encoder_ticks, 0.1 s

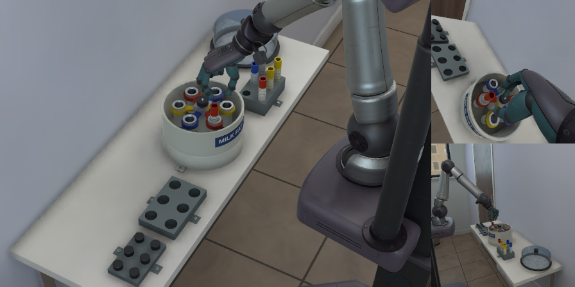R joints 11 18 -6 117 -120 -38 77, 479 -14 212, 1 1 -100, 77 64 1, 29, tips 14 24 125, 24 67 125, 6 68 125, -10 42 59, -22 40 53. Torso joints 716. Base. Camera -320 1060 1365, 43 -56 -71, -80 -60 0
2176,2249,1980,3384,681,1612,2924,29,14,24,125,24,67,125,6,68,125,-10,42,59,-22,40,53,716,0,0,2048

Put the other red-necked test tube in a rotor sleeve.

2242,2284,1942,3357,693,1575,2877,29,15,25,125,24,68,125,6,69,125,-10,41,64,-22,39,56,716,0,0,2048
